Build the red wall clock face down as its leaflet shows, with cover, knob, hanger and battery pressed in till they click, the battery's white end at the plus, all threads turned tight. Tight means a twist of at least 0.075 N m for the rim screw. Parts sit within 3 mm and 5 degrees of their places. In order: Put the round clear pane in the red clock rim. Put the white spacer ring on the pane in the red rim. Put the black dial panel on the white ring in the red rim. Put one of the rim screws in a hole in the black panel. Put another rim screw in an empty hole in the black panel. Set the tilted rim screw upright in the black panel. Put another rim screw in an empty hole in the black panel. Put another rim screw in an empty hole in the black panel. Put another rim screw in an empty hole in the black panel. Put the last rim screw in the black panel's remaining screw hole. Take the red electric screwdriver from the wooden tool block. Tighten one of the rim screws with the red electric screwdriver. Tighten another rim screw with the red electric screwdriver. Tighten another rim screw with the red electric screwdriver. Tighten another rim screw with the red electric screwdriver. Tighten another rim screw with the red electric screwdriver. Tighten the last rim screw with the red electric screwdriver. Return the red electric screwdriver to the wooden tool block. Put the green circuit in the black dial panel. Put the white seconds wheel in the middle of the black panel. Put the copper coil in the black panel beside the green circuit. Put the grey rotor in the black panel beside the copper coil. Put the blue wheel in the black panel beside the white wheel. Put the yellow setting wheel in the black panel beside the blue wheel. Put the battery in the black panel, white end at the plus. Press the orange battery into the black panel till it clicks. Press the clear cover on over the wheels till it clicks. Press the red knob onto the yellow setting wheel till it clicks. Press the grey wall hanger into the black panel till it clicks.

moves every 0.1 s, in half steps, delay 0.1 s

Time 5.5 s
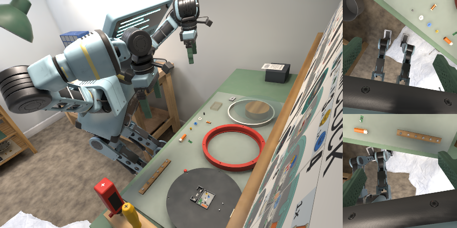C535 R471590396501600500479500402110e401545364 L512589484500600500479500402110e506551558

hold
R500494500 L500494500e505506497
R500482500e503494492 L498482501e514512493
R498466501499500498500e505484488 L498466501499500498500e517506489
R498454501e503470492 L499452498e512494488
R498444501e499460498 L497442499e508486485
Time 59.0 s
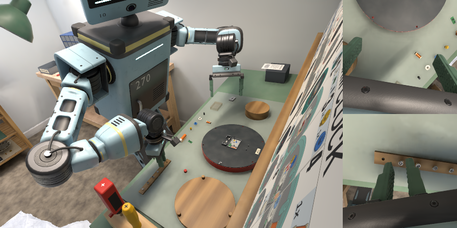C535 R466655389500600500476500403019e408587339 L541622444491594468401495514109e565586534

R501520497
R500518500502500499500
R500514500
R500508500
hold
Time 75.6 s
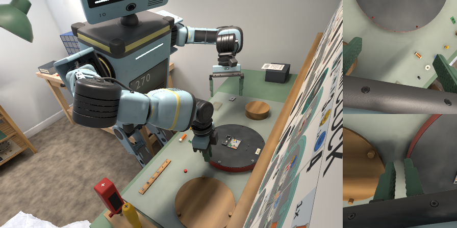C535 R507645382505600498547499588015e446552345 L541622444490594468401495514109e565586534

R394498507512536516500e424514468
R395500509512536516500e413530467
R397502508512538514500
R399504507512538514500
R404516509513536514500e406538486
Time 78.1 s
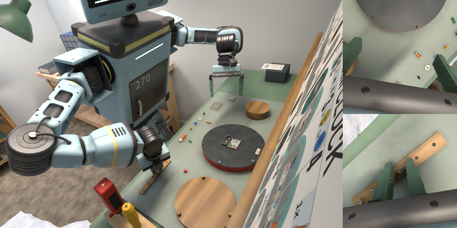C535 R459660385489597522589499545019e406571337 L541622444491594468401495514109e565586534

R500500500500500500496
R500500500500500500496
R500500500500500500497
R500500500500500500497
hold
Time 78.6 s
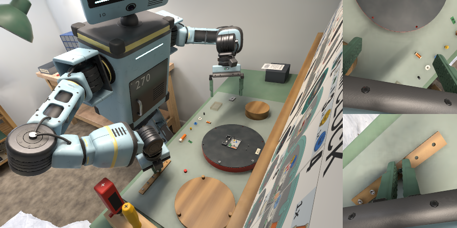C535 R459660385489597522589499545009e406571337 L541622444491594468401495514109e565586534

R500500500500500500497
hold
hold
R500494500
R502484499
R506468499500502500500
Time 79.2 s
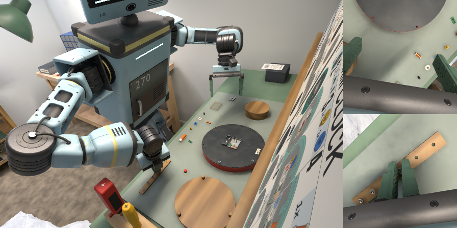C535 R459659385489597522589499545008e406571337 L541622444491594468401495514109e565586534

R514454502500506500500
R534444506500514500500e520474499
R556442510500520500500
R581454511500526500500
R598470514500532500500
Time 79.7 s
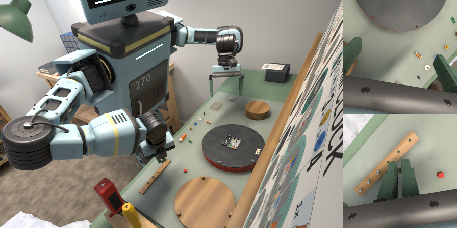C535 R469646386493597523594499534008e409566337 L541622444491594468401495514109e565586534

R606486517501534502500
R611496517500534500500
R611502517499532498500e595498521
R611502517499532498500
R613500516498534501500
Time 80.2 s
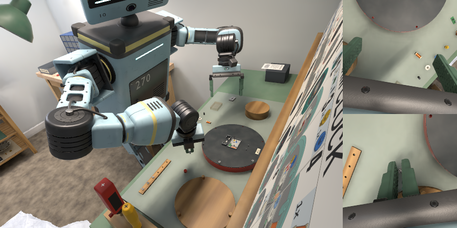C535 R498643391499597525600500504008e433565340 L541622444491594468401495514109e565586534

R612502514500534500500
R612502514499532498500
R610500515499532498500
R611500517499534498500
R613500516497534499500
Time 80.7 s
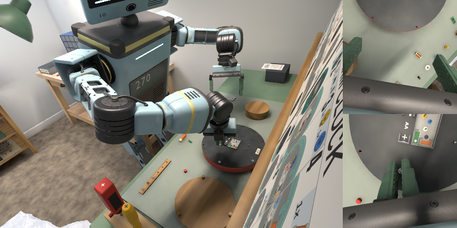C535 R528643396506597524596500473008e456567349 L541622444491594468401495514109e565586534

R612500514497534499500
R612502514498534496500
R609508513498532496500
R604514512499530498500
R585522510499526498500
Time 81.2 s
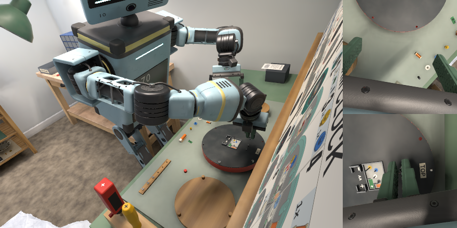C535 R558644401514597521583500445008e476571367 L541622444491594468401495514109e565586534

R563528507497520499500
R535524503497512499500
R513516500
R504508494
hold
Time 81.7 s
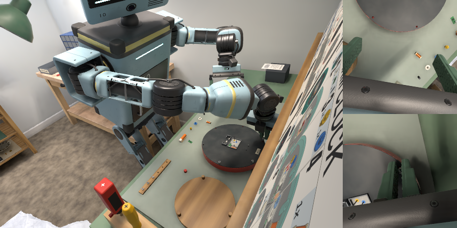C535 R569649402516597519575500434008e486578384 L541622444491594468401495514109e565586534

R499502498499500498500
hold
hold
R498502501503500505500
R496504502504500509500
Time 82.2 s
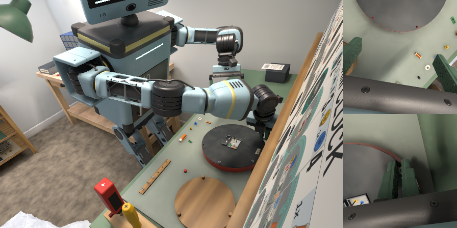C535 R569649402516597519575500434008e485578384 L541622444491594468401495514109e565586534

R497508504
R499510503
R500510500
R500508500
hold
